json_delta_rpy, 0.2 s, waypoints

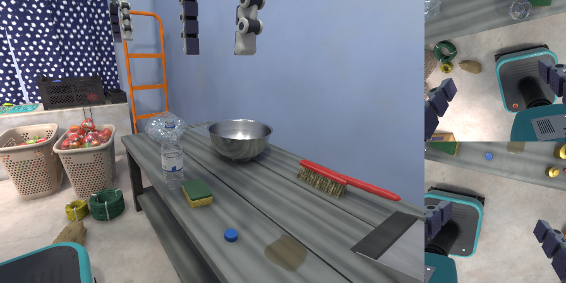R 501 -265 397, 0 0 -100, 0 -100 0, 116. L 481 172 431, 0 0 -100, 0 -100 0, 116. Camera 326 -536 398, 50 78 -36, 84 -54 0

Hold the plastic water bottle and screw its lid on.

{"right": {"position": {"x": -0.3, "y": 0.3, "z": -7.9}, "rotation": {"roll": 0.0, "pitch": -0.1, "yaw": 0.0}}, "left": {"position": {"x": -0.1, "y": 0.7, "z": -7.5}, "rotation": {"roll": 0.0, "pitch": -0.1, "yaw": 0.0}}}
